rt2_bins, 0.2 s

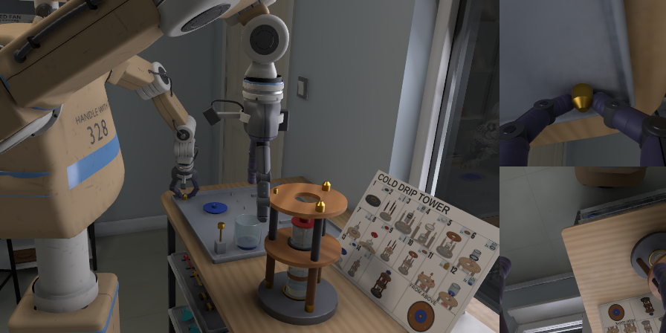R 365 -183 410, 0 0 -100, 0 100 0, 126, tips 0 -74 146, 0 74 147. L 224 729 24, -1 42 -91, -100 -1 0, 13, tips 0 15 145, 0 -14 146. Base. Camera 274 -857 687, 11 94 -33, 99 -10 5

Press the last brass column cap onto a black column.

0 128 128 128 128 128 128 0 128 128 128 128 128 128 128 128 128 128 128 128 255 128 125 126 128 132 125 128 128 128
